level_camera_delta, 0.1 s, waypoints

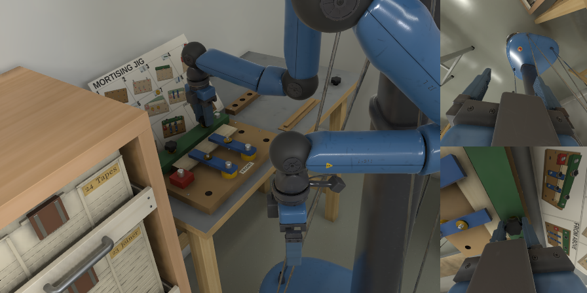R -128 715 1154, 0 100 0, -68 0 73, 36. L 75 671 588, 0 100 0, 6 0 100, 94. Base. Camera 1596, -6 58 81, 99 11 0

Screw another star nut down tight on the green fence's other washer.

R500500500500560500491 L500500500 B500500500
